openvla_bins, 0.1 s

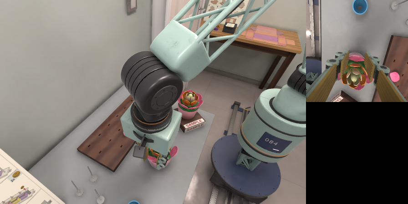R -3 185 556, 0 65 76, -88 -35 30, 45. Camera 636, 3 -73 -68

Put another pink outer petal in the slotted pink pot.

128 129 130 128 128 128 64
